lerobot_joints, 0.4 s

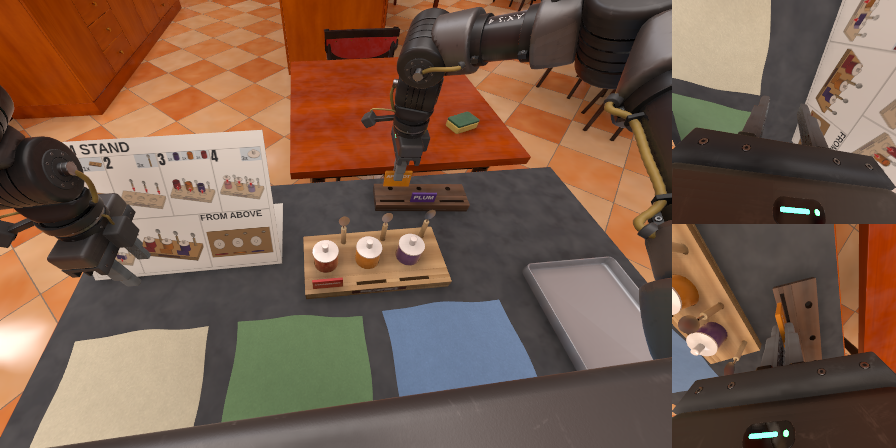R joints 109 19 -125 82 -64 22 70, 604 -218 126, 0 0 -100, 99 -13 0, 5. L joints 122 46 -117 137 -72 12 -94, 389 297 171, 0 0 -100, 100 -3 0, 40. Torso joints 657. Base. Head -7 53. Camera 124 -9 585, 60 -7 -80, -12 -99 0
{"right_j1.pos": 109.4, "right_j2.pos": 19.1, "right_j3.pos": -124.6, "right_j4.pos": 81.9, "right_j5.pos": -64.4, "right_j6.pos": 22.0, "right_j7.pos": 69.6, "right_grip.pos": 5, "left_j1.pos": 121.7, "left_j2.pos": 46.5, "left_j3.pos": -116.9, "left_j4.pos": 137.1, "left_j5.pos": -72.2, "left_j6.pos": 12.1, "left_j7.pos": -94.2, "left_grip.pos": 36, "t1.pos": 656.6, "forward.pos": 0.0, "left.pos": 0.0, "turn_left.pos": 0.0, "pan.pos": -6.9, "tilt.pos": 52.7}

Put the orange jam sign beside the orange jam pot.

{"right_j1.pos": 115.2, "right_j2.pos": 21.7, "right_j3.pos": -118.7, "right_j4.pos": 95.0, "right_j5.pos": -69.1, "right_j6.pos": 21.8, "right_j7.pos": 78.8, "right_grip.pos": 4, "left_j1.pos": 121.7, "left_j2.pos": 46.5, "left_j3.pos": -116.9, "left_j4.pos": 137.1, "left_j5.pos": -72.2, "left_j6.pos": 12.1, "left_j7.pos": -94.1, "left_grip.pos": 36, "t1.pos": 656.6, "forward.pos": 0.1, "left.pos": 0.0, "turn_left.pos": 0.0, "pan.pos": -7.0, "tilt.pos": 52.7}
